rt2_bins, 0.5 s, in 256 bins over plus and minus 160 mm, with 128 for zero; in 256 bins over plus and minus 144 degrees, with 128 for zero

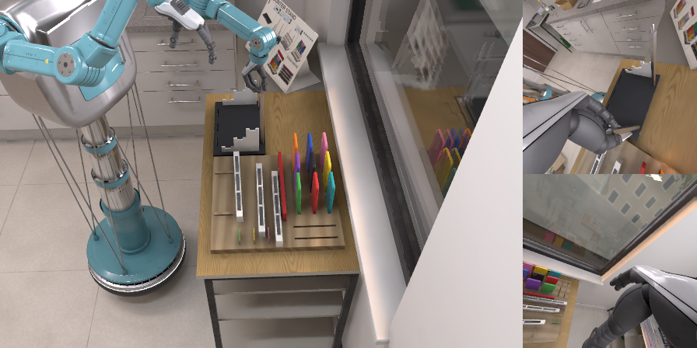R 540 -72 751, 0 0 -100, 100 0 0, 96, tips 15 -12 123, 21 106 124, 4 106 125. L 498 372 303, 41 3 -91, 91 6 41, 7, tips 15 -34 124, 21 -60 125, 4 -53 124. Base. Camera 1171 -928 1466, -31 59 -75, 89 46 0

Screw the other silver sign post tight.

0 128 128 128 128 128 128 0 128 128 128 128 128 128 128 128 128 128 128 127 128 128 132 229 127 139 131 128 122 130 128 127 128 128 128 128
